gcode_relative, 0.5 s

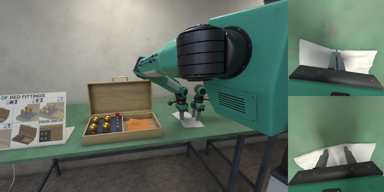R 531 -200 16, 3 9 -100, -97 22 -1, 49. L 559 -101 15, -2 -10 -99, 97 -22 0, 3. Base. Camera -212 520 494, 88 -37 -30, -39 -92 -2

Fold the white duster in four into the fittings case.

T1 G91 G1 X-2.2 Y0.2 Z2.4 A0.0 B0.0 C0.0 S49.3
T2 G91 G1 X0.0 Y0.0 Z0.0 A0.0 B0.0 C0.0 S0.0
